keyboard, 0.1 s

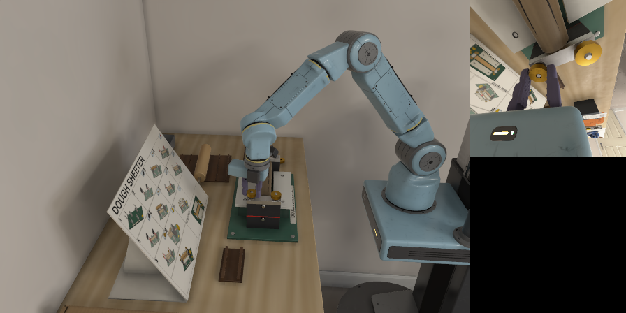R 55 655 932, 0 100 1, 94 0 -33, 27. Base. Camera 783, 0 50 87, 100 1 0

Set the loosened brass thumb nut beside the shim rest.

> f1 w2 q12 x10
